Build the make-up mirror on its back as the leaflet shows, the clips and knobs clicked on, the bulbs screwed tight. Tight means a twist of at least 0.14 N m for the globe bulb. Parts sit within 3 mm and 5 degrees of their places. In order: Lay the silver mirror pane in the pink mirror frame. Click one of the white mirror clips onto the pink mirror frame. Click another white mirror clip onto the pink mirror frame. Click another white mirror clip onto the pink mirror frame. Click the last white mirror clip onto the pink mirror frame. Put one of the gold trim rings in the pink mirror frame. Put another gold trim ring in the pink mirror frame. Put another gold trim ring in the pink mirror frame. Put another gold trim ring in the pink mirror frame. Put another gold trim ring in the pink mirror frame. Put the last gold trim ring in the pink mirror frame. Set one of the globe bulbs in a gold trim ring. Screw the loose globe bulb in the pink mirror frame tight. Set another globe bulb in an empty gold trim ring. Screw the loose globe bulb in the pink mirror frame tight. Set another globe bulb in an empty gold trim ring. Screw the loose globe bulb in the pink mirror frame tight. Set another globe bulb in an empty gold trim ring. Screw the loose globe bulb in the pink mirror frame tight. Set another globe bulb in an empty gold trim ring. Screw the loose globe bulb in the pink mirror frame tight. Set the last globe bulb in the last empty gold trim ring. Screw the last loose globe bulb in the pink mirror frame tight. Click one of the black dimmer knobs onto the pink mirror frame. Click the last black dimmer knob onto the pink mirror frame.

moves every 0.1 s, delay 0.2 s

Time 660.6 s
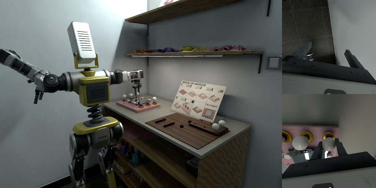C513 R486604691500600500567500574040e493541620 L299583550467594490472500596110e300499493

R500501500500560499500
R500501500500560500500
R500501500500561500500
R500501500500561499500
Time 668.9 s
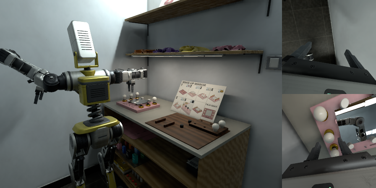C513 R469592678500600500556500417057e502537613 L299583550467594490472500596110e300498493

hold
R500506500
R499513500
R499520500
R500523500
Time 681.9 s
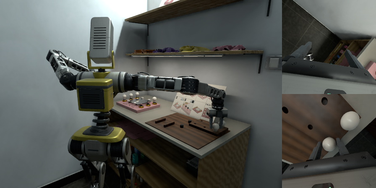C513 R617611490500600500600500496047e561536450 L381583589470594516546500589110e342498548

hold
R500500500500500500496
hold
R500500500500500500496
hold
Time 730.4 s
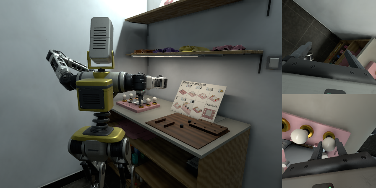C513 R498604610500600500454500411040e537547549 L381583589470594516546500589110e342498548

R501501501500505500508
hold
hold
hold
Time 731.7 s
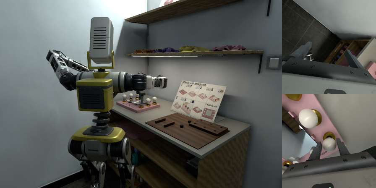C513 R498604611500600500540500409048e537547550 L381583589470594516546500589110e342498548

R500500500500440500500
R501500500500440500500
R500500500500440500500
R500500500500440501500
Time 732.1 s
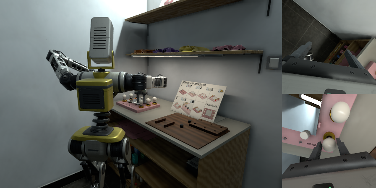C513 R498604610500600500597500475048e536546550 L381583589470594516546500589110e342498548

R500500500500440501500
R501500500500440500500
R500500500500440500500
R499500500500440500500
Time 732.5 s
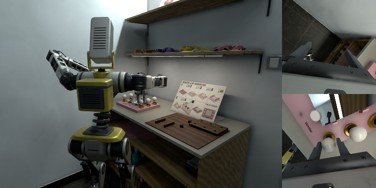C513 R498604610500600500580500560048e537545550 L381583589470594516546500589110e342498548

R500500500500440501500
R500500500500440501500
R500500500500440500500
R500500500500440500500
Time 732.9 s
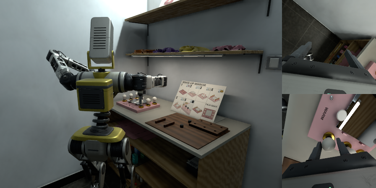C513 R498604610500600500503500600048e537545550 L381583589470594516546500589110e342498548

R500500500500440500500
R500500500500440500500
R500500500500440500500
R500500500500440500500
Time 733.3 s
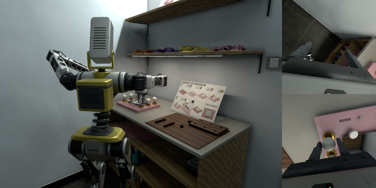C513 R498604610500600500424500565048e537544550 L381583589470594516546500589110e342498548

R500500500500440500500
R500500500500444500500
R500500500500463500500
R500500500500483500496
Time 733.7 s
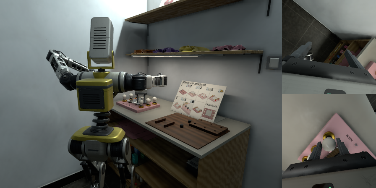C513 R498604610500600500402500481048e537544550 L381583589470594516546500589110e342498548

hold
R500500500500499500496
R500500500500500500496
R500500500500501500496
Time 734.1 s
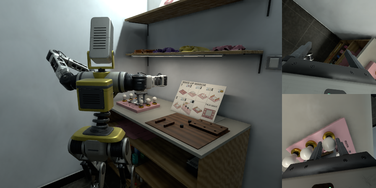C513 R498604610500600500409500458043e537544550 L381583589470594516546500589110e342498548

R501500500500501500496
hold
R501500500500500500496
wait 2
R501500500500525500500e499497502
R501501500500550500500
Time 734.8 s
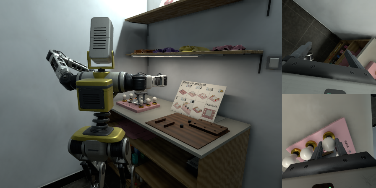C513 R498604610500600500409500458040e537544550 L381583589470594516546500589110e342498548

R500501500500560500500
R500501500500560500500
R500501500500560500500
R500501500500560500500
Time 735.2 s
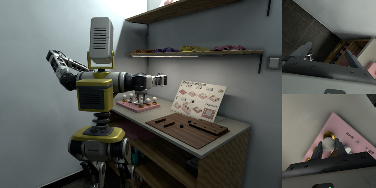C513 R498604610500600500401500515040e537543550 L381583589470594516546500589110e342498548

R500501500500560500500
R500501500500560500500
R500501500500560500500
R500501501500560500500
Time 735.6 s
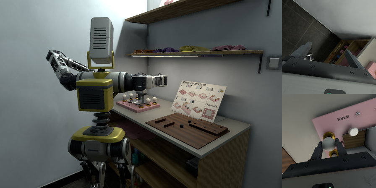C513 R498604610500600500450500587040e537544550 L381583589470594516546500589110e342498548

R500501501500560500500
R499501501500560500500
R500501501500560500500
R500501501500560500500
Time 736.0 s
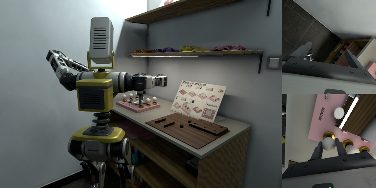C513 R498604610500600500536500593040e537545550 L381583589470594516546500589110e342498548

R500501501500561500500
R500501502500561500500e499498501
R500501502500560500500
R500501502500560500500
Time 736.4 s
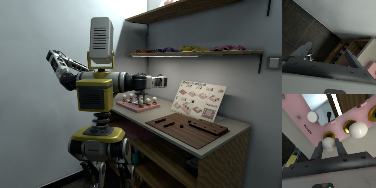C513 R498604610500600500596500529040e537546550 L381583589470594516546500589110e342498548

R500501502500560499500
R501501502500560499500
R501501502500560499500
R501501501500561499500
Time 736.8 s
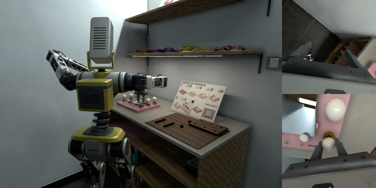C513 R498604610500600500583500444040e537546550 L381583589470594516546500589110e342498548

R501501501500561499500
R501501501500560500500
R501501501500560500500
R501501501500556500500
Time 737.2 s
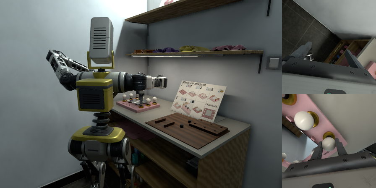C513 R498604610500600500507500400040e537547550 L381583589470594516546500589110e342498548

R501500501500537500500
R501500500500516500510
R501500500500505500508
hold
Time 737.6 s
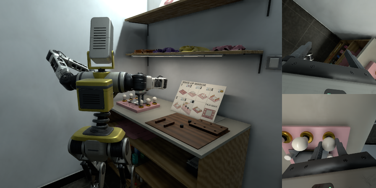C513 R498604610500600500437500422040e537548549 L381583589470594516546500589110e342498548

hold
hold
hold
R500500500500475500500
R500500500500450500500
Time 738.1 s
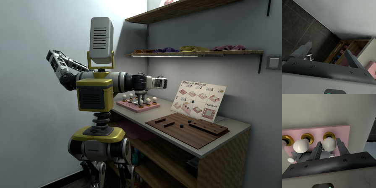C513 R498604610500600500434500425048e537548549 L381583589470594516546500589110e342498548

R500499500500441500500
R500499501500440500500
R500500501500440500500
R500500500500440500500
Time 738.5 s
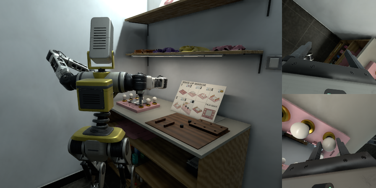C513 R498604610500600500497500400048e537548549 L381583589470594516546500589110e342498548

R500500500500440500500
R500500500500440500500
R500500500500440500500
R500500500500443500500
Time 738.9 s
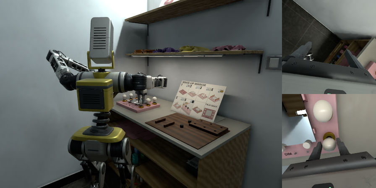C513 R498604611500600500576500435048e536547550 L381583589470594516546500589110e342498548

R500500500500459500500
R500500500500478500494
R500500500500491500500
R500500500500498500494
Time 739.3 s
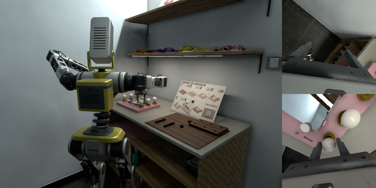C513 R498604610500600500600500500048e536546550 L381583589470594516546500589110e342498548

hold
R500500500500501500494
hold
R500500500500500500500
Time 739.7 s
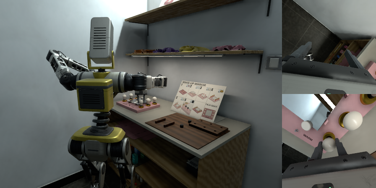C513 R498604610500600500600500504040e536546550 L381583589470594516546500589110e342498548

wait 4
R501500499
hold
hold
R501501500500503500500
R501501500500511500500
R501501500500530500500
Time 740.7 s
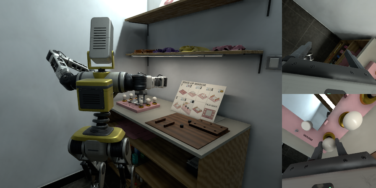C513 R498604610500600500600500504040e537546550 L381583589470594516546500589110e342498548

R501501499500549500500
R501501499500558500500
R500501500500560500500e500499500
R500501500500560500500
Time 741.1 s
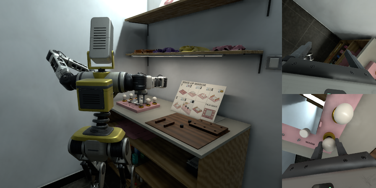C513 R498604610500600500593500463040e537546550 L381583589470594516546500589110e342498548

R500501500500560500500
R500501500500560500500
R500501500500561500500
R500501501500561500500
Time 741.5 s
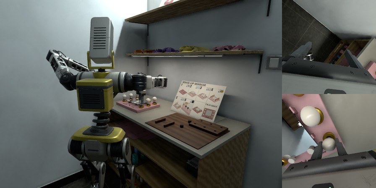C513 R498604610500600500529500404040e537547550 L381583589470594516546500589110e342498548

R500501501500559500500
R500500501500538500500
R500500501500515500500
hold
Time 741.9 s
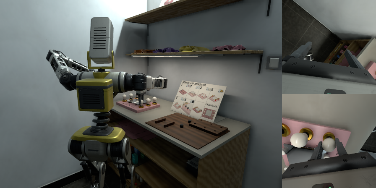C513 R498605610500600500447500415040e537548549 L381583589470594516546500589110e342498548

hold
R500500501500503500514
hold
hold
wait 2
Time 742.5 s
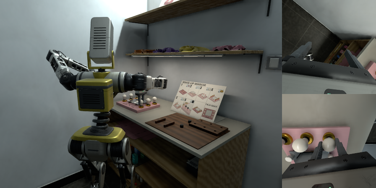C513 R498605610500600500437500422040e536548549 L381583589470594516546500589110e342498548

hold
hold
hold
R500494500
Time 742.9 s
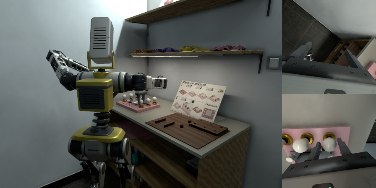C513 R498605610500600500436500423054e536548549 L381583589470594516546500589110e342498548

R500487500500499500500
R502476502500495500503
R504470503500489500500
R507473506500479500500
